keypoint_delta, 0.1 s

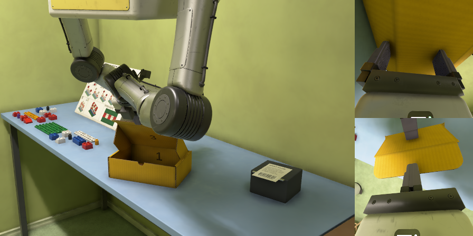R -116 333 1184, 21 77 61, 94 0 -33, 0. L -68 453 1322, -26 62 -74, -22 -78 -58, 94. Base. Camera 556, 0 27 96, 100 -1 0

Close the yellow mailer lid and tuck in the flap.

R499520497497497503506497500 L500500499498498497500504502 B500500500
